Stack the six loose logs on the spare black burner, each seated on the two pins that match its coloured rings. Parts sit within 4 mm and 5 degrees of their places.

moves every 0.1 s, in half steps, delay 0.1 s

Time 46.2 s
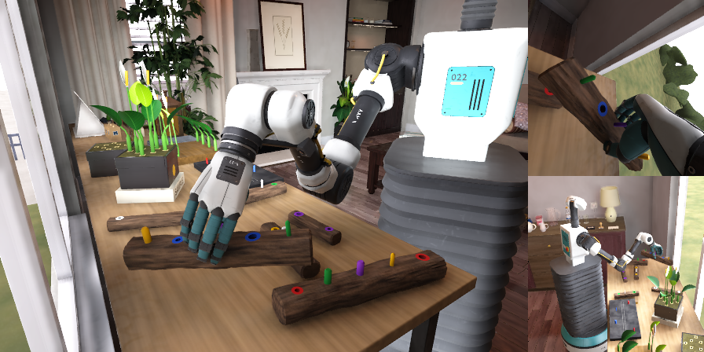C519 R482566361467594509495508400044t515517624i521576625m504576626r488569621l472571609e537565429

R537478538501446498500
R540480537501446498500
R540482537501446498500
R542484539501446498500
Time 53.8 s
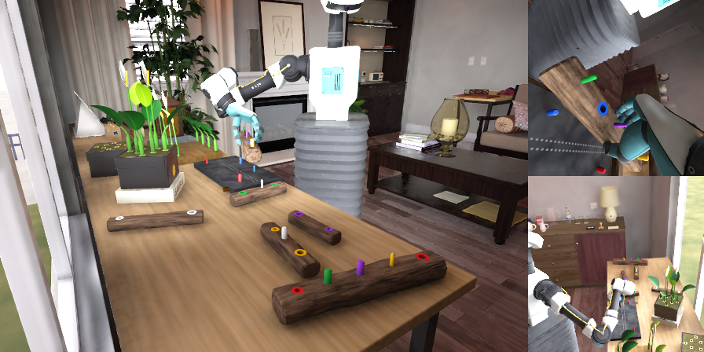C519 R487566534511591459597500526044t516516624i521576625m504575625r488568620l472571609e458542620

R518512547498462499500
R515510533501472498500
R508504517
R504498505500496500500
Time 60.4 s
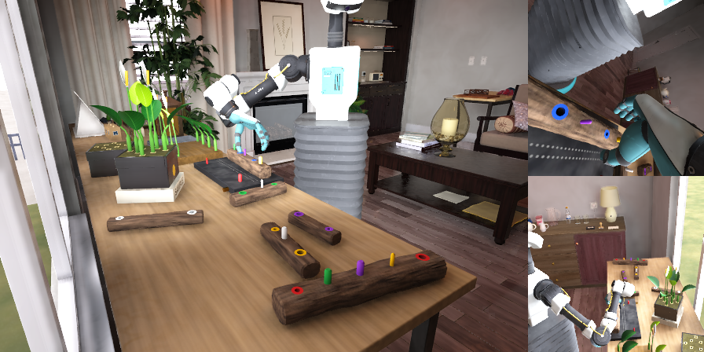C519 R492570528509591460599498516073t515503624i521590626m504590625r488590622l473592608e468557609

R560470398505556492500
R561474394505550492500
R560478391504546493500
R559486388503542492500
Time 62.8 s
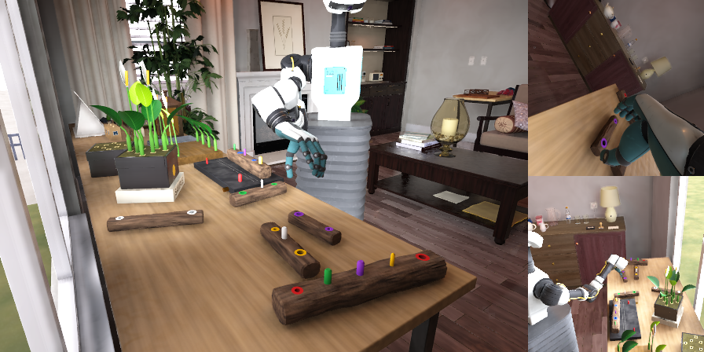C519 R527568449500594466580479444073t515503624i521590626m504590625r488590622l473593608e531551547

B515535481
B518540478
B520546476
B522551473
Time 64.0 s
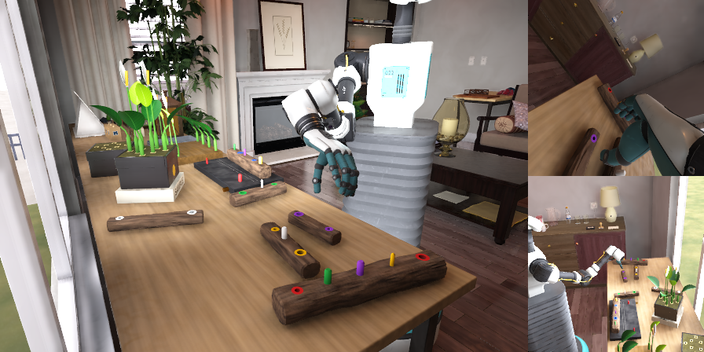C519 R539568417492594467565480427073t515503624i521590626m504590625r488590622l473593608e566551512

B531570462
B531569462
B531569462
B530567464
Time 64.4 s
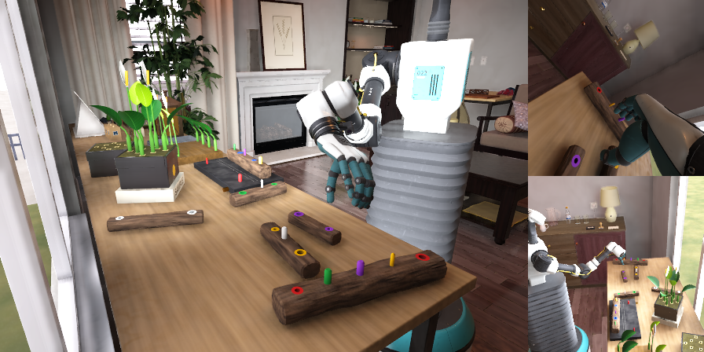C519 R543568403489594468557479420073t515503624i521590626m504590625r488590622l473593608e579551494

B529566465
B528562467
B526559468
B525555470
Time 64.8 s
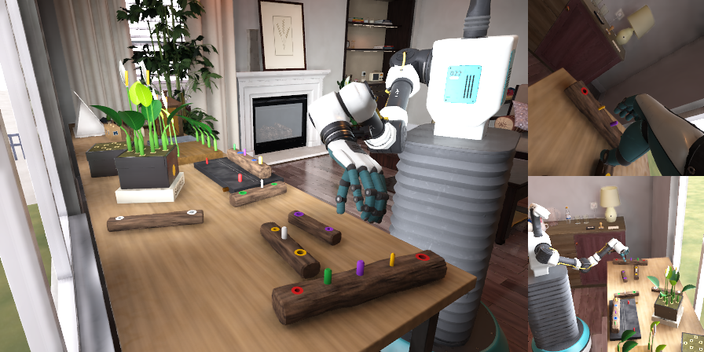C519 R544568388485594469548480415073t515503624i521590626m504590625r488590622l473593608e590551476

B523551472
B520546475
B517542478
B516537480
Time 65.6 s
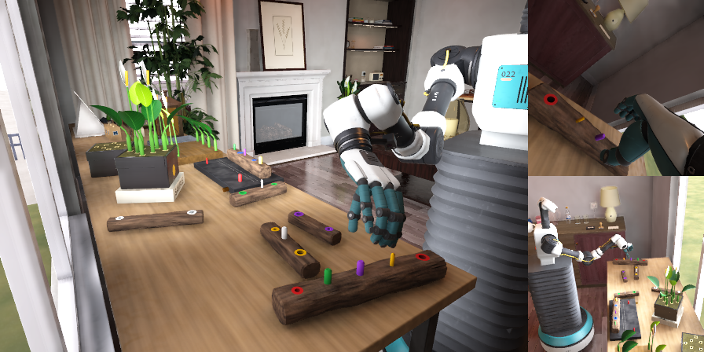C519 R544569370482594472537480409073t515503624i521590626m504590625r488590622l473593608e601551451

B502506496
hold
hold
hold
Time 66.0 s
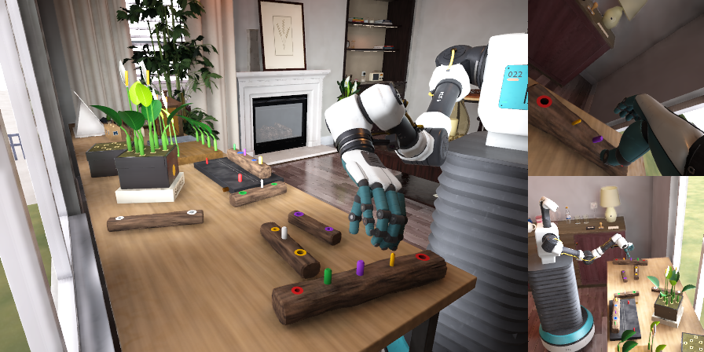C519 R544568368481594472535480409073t515503624i521590626m504590625r488590622l473593608e601551448

hold
hold
hold
hold
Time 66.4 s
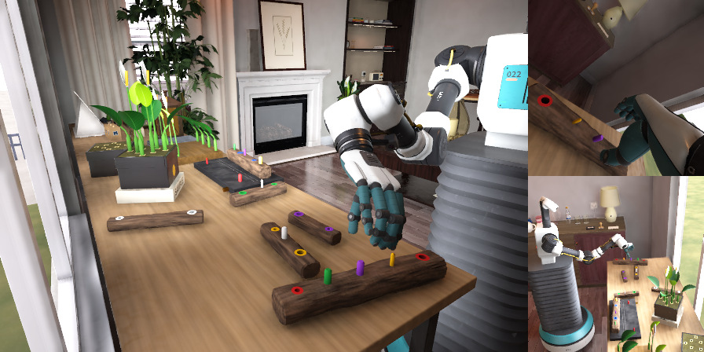C519 R543568368481594472535480409073t515503624i521590626m504590625r488590622l473593608e601551448

hold
R500512500
R498530499
R497550498
R499558497
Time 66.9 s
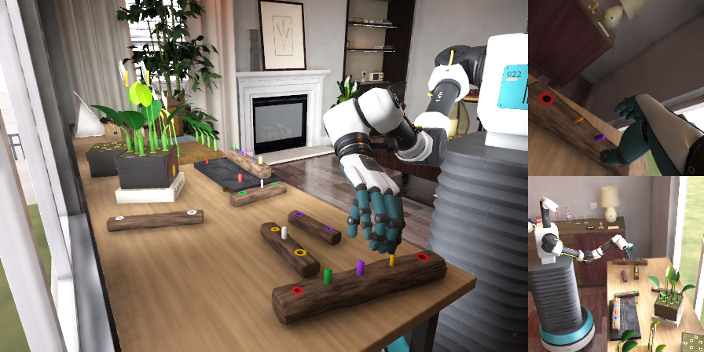C519 R543571368481594472535480409073t515503624i521590626m504590625r488590622l473593608e601552449

R501566498
R502564501
R502554501
R502540501
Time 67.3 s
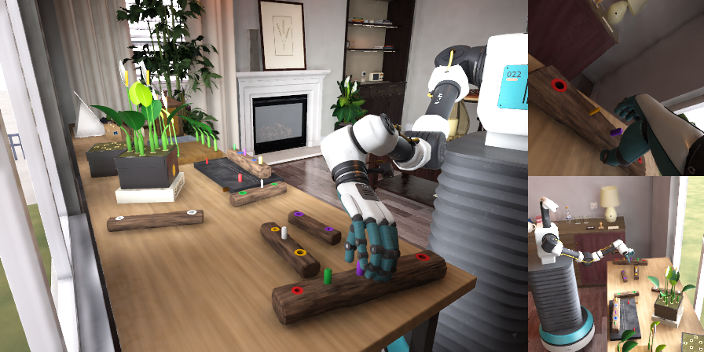C519 R543585368481594472535480409073t515503624i521590626m504590625r488590622l473593608e602554450

R504522500
hold
R503498499
hold
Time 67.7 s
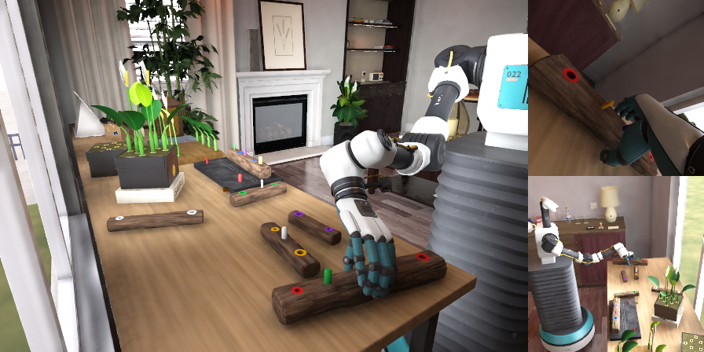C519 R543591368481594472535479409073t515503624i521590626m504590625r488590622l473593608e603555451

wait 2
Rt500513500i500489500m500488500r500488500l500489501
hold
Rt500513500i500489500m500488500r500488500l500487500
Rt500510500i500488500m500495500r500490500l500490500
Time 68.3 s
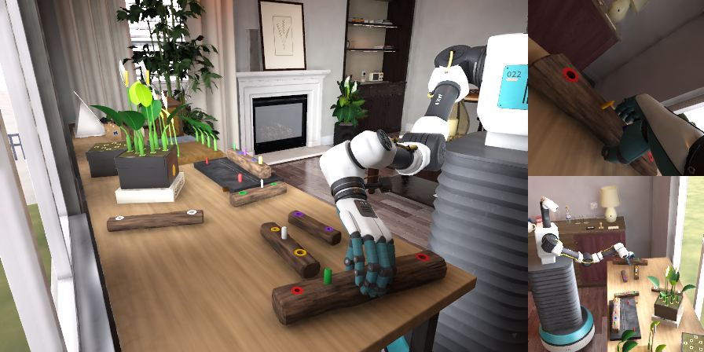C519 R542591368481594472535479409055t515512624i521582626m504582625r488581622l473583609e602555451

Rt501509499i500496499m500498499r500497500l500497500
Rt502522496i499491498m500495498r500497499
Rt503533492i499487497m500493498r500499499
Rt502531493r500496499
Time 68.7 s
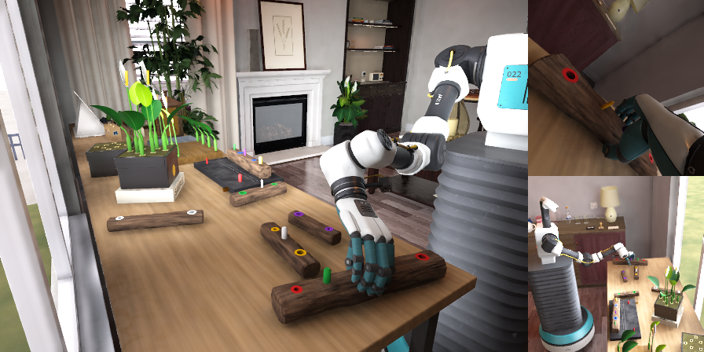C519 R542591368481594472535480409051t515514624i521579625m504580625r488577622l473577609e602555451

Rt502532492i500482497m500489498l500498500
hold
hold
R503476502
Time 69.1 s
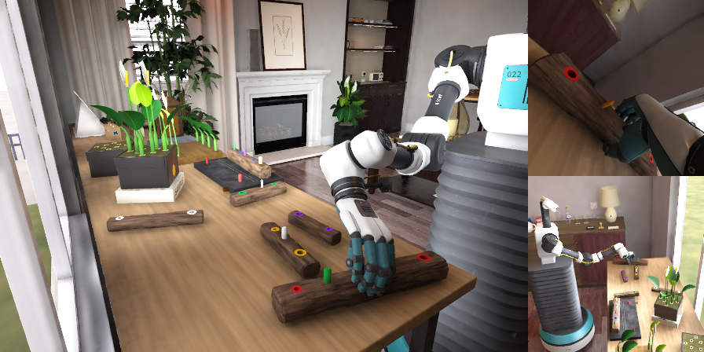C519 R542591368481594472536480409049t516515624i521579625m504580625r488577621l473576609e602555451

R500454504
R482430521499506502500
R463422547499514502500
R448426571499520502500t500532492
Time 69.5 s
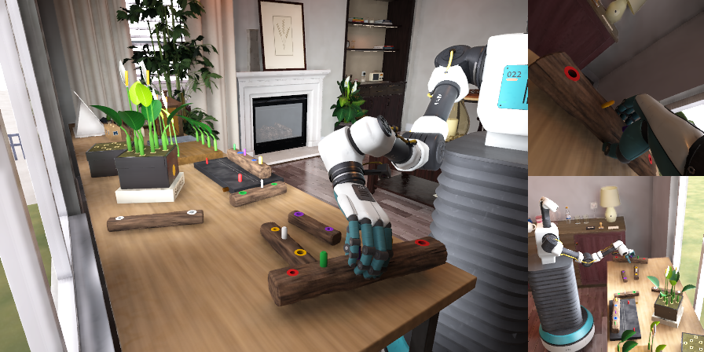C519 R540582371480594472533480408049t516515624i521579625m504579625r488576621l473575609e602555451

R440436583498522499500
R437444588500522500500
R436450590500522500500
R439456592500522500500
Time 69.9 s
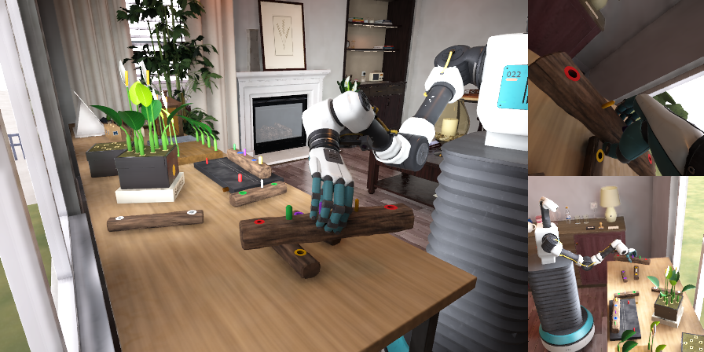C519 R527570388476594475519479404049t516515624i521579625m504579625r488576621l473575609e596557460

R440462594500522500500
R440466597501522498500
R441468600501522498500t499532492
R443474601501524498500
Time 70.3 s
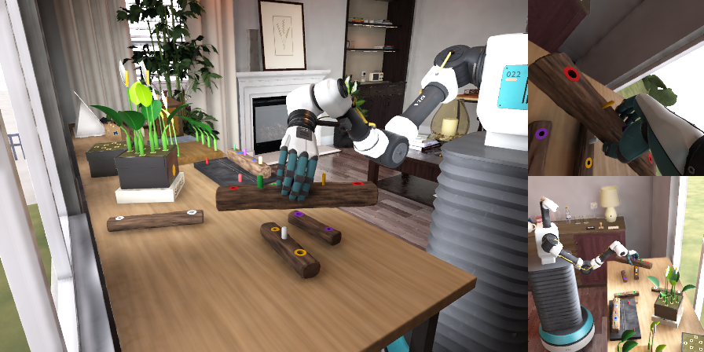C519 R515564408473594479504479402049t516515624i521579625m504579625r488576621l473575609e587558473

R444478602500524500500
R444482602500524500500
R446484603500524500500
R448488604503524499500
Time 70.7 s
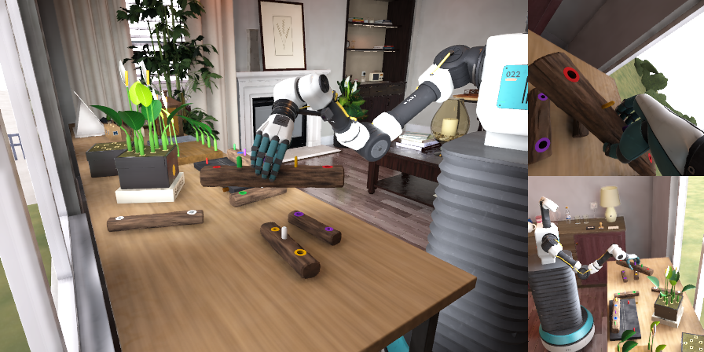C519 R502560431470594484485479403049t515515624i521579625m504580625r488576621l473575609e580557494

R448490607502524501500
R449494605500524500500
R451498606500524500500
R452500609500524500500
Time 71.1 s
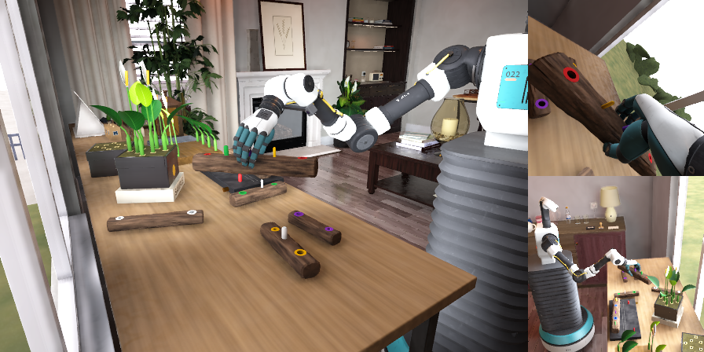C519 R492560451469594489471479407049t515515624i521579625m504580625r488576621l473575609e577554506

R454502606500524500500
R454504609500526500500
R457506608502526501500
R458508611502526501500
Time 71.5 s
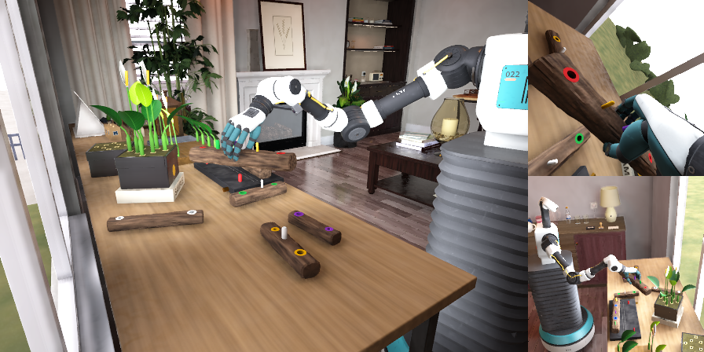C519 R482562473468595494455480413049t515515624i521579625m504580625r488576621l473575609e577549522

R459512609502526501500
R459514609500528500500
R460516607501528503500
R462518608501528503500
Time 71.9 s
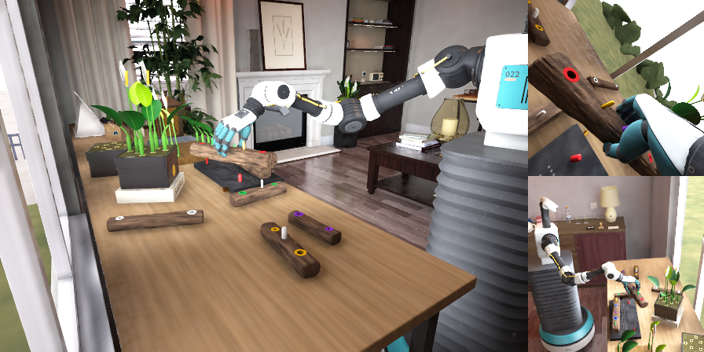C519 R473565496468595501439480423049t515515624i521579625m504580625r488576621l473575609e577544533

R463522607502526501500
R465522603502526501500
R470522595501526503500
R478520576501522503500
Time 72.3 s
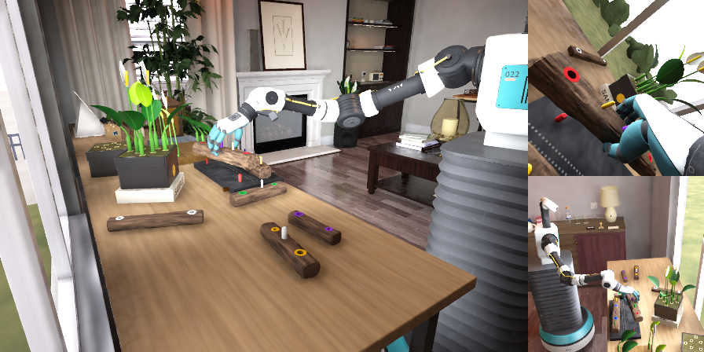C519 R465571518468594507426480436049t515515624i521579625m504580625r488576621l473575609e577540537

R488516552502514501500
R497506524
R503500507502502501500
hold
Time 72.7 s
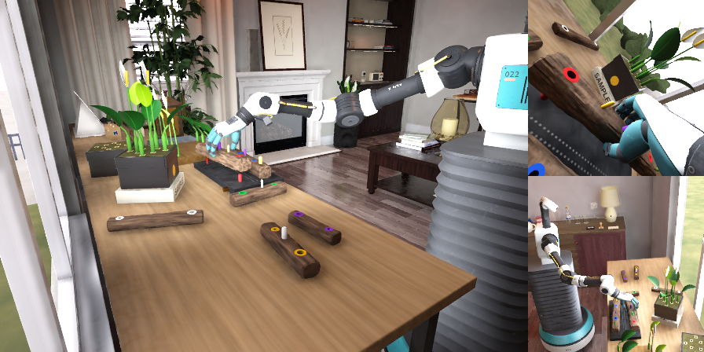C519 R462575528468594510421480442049t515515624i521579625m504580625r487576621l473575609e576539536

hold
R506492499
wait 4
R507490500
hold
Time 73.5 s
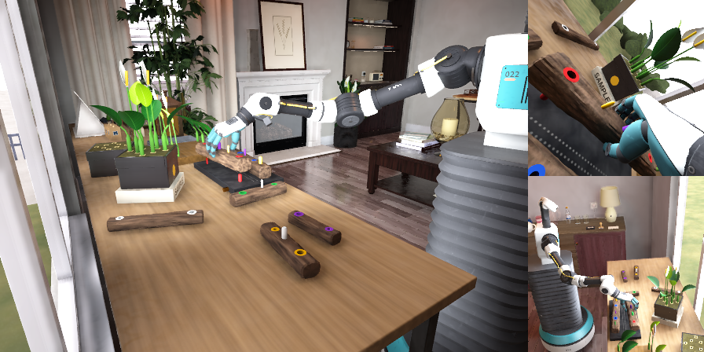C519 R462575527468594511421480442049t515515624i521579625m504580625r487576621l473575609e576539536

hold
hold
hold
R506498499503500499500
R507502497504500498500
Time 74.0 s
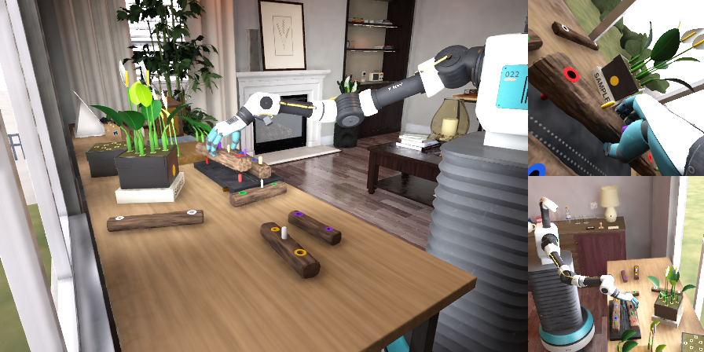C519 R462575528468594511421480442049t515515624i521579625m504580625r487576621l473575609e576539536

R505504496505502496500
R504504498
R506504499502500501500
R507506500
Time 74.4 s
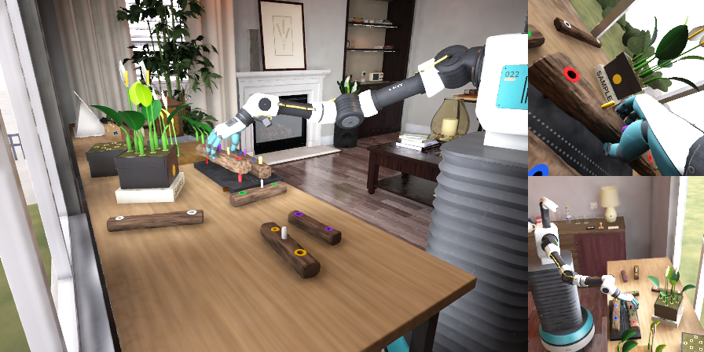C519 R462577527470594514420483442049t515515624i521579625m504580625r487576621l473575609e576540534

R506504502
R506504499
R506506499
R506506499
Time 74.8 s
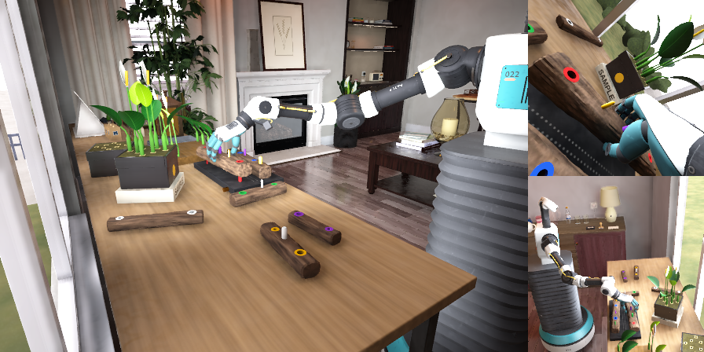C519 R463579527469594514420482442049t515515624i521579625m504580625r487576621l473575609e576541534

R504506500
R504504500
R506504499
R506504499
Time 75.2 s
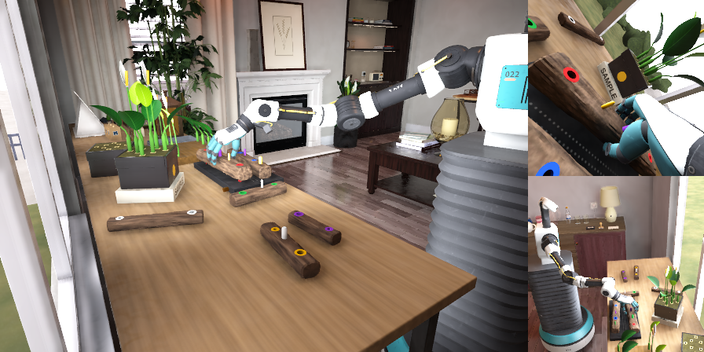C519 R463582527469594514420482442049t515515624i521579625m504580625r487576621l473575609e576542533

R506506499
R506506499
R506504499
hold
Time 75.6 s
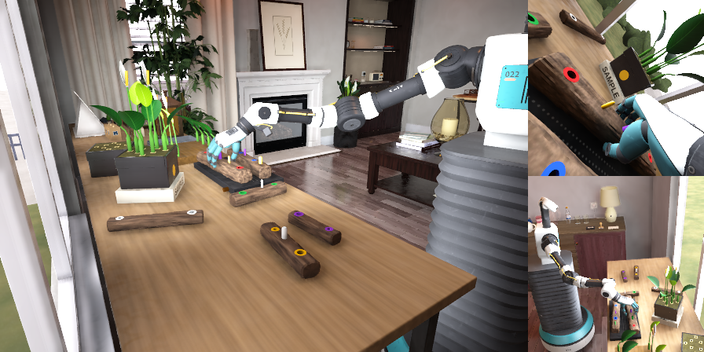C519 R463584527469594514420482442049t515515624i521579625m504580625r487576621l473575609e576542532

hold
Rt499526494i499486498m501491498r501497500
Rt499510499i500495500m500497500r500499500
Rt500499500i500501500m500501500r500501500l500501500
R504494500t500497500i500503500m500503500r500503500l500503500
R504490500t500496500i500505500m500505500r500505500l500506500
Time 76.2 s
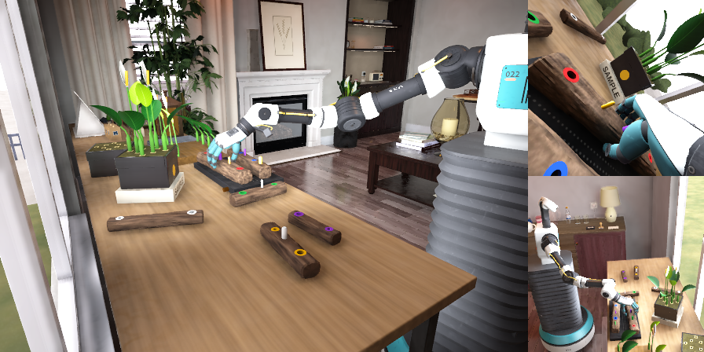C519 R463585527469594514420482442052t515513624i521579625m504580626r488577622l473575609e576542532

R506484499t500490500i500510500m500510500r500510500l500513500
R506466499t500493500i500506500m500505500
R506454499t500497500i500502500
R504450500
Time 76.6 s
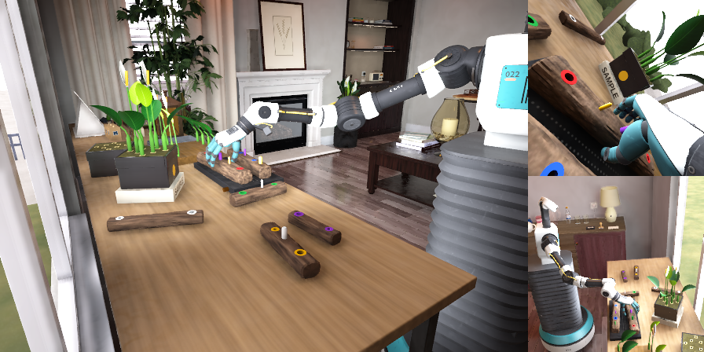C519 R463582527469594514420482442069t515505625i521588626m504589625r488586622l472589609e576542533

R504460500m500499500
R504476500
hold
hold
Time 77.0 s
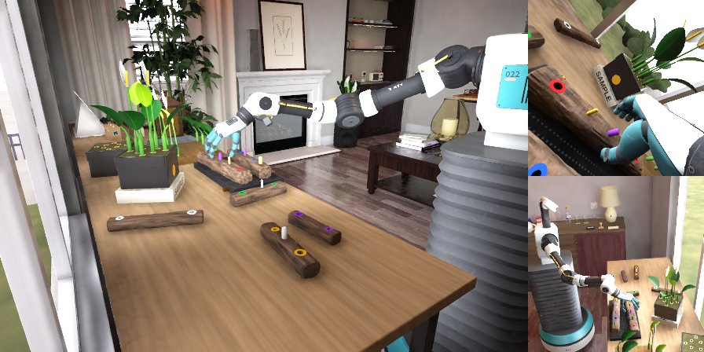C519 R463575527469594514420482442067t515506625i521587626m504588625r488588622l473589609e576540534

hold
hold
R512490484
R523482465497500501500
R534474439494500501500
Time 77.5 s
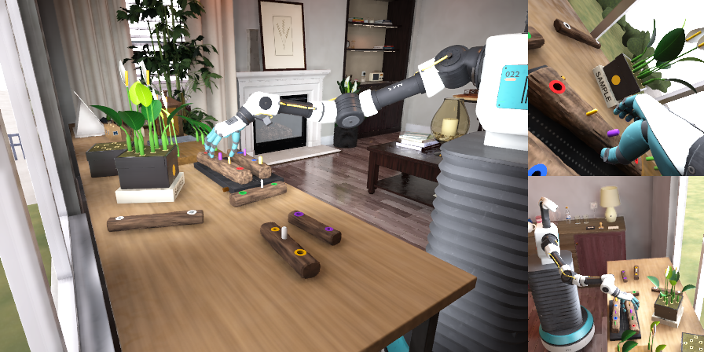C519 R463575526469594514420482442067t514506625i521587626m504587625r488588622l473589609e576540535

R544468419490498501500
R552466400487496501500
R554468390486496500500
R551476383486498500500
